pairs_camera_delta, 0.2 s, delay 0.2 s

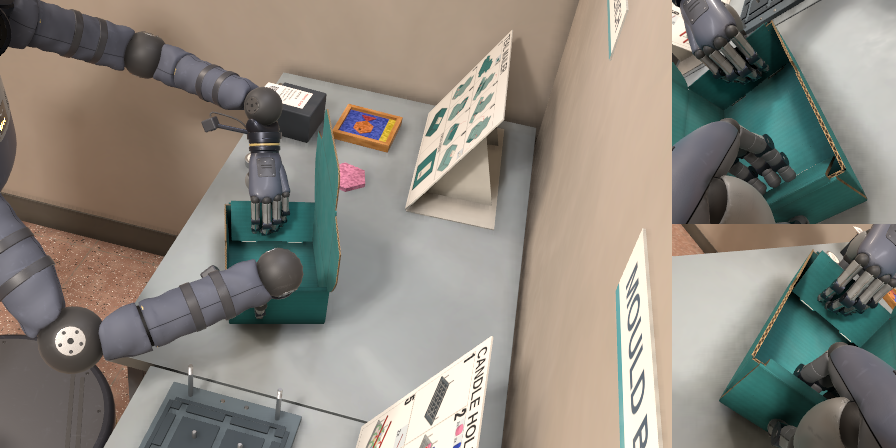R -134 151 1474, -11 76 65, -11 -66 75, 3, tips 15 42 122, 20 60 124, 4 61 125, -12 61 120, -27 61 108. L -154 -6 1642, -12 76 64, -19 -65 74, 31, tips 15 -24 124, 21 -67 125, 4 -72 125, -12 -71 121, -27 -71 110. Base. Camera 1838, 11 -78 -62

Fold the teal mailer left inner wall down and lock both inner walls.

R: position x=+1 y=+3 z=+3 rotation rx=+0.0 ry=+0.1 rz=+0.1 grip=-3 thumb thumb_x=+1 thumb_y=+22 thumb_z=-10 index index_x=+0 index_y=-18 index_z=-7 middle middle_x=+1 middle_y=-6 middle_z=-3 ring ring_x=+0 ring_y=-4 ring_z=-2 little little_x=+1 little_y=-2 little_z=+0 | L: position x=-2 y=+2 z=+9 rotation rx=+1.8 ry=+1.8 rz=+2.3 grip=-22 thumb thumb_x=+0 thumb_y=-13 thumb_z=-2 index index_x=-1 index_y=+9 index_z=-1 middle middle_x=+0 middle_y=+4 middle_z=-1 ring ring_x=+0 ring_y=+3 ring_z=+0 little little_x=+0 little_y=+4 little_z=+0 | base forward=+0 left=+0 turn_left=+0.0
